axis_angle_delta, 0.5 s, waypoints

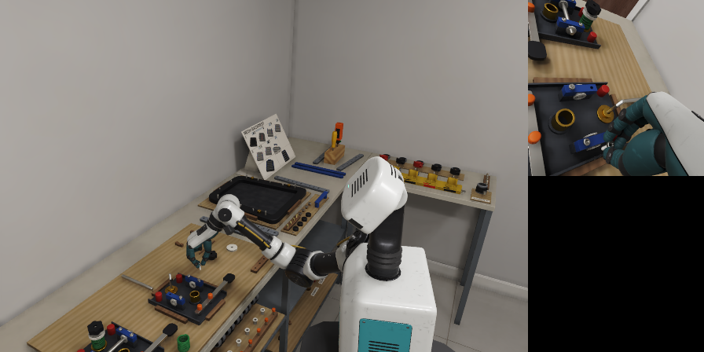R 568 -363 922, 0 0 -100, 86 51 0, 2, tips 15 38 124, 24 57 126, 6 54 125, -10 41 60, -22 40 55. Base. Camera 105 695 1773, 21 -89 -42, -97 -24 2

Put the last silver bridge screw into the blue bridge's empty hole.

position: -0.2 -0.1 0.1; rotation: 0.39 -0.90 -0.19 0.1; gripper: 0.0; thumb: 0.0 0.5 -0.2; index: -0.1 -0.4 -0.1; middle: 0.0 -0.2 0.0; ring: 0.0 0.0 0.0; little: 0.0 0.0 0.0
base: 3.9 5.7 5.4
